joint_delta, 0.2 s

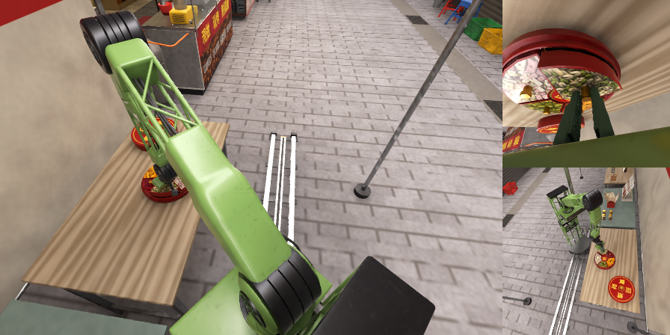R joints 5 60 128 -10 -38 -3, 784 -30 876, 51 7 -86, -14 99 0, 17. Torso joints 863. Base. Camera -4 140 1782, 48 -46 -75, -69 -72 0

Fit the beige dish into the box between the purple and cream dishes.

R500516494503489497483 B500500500
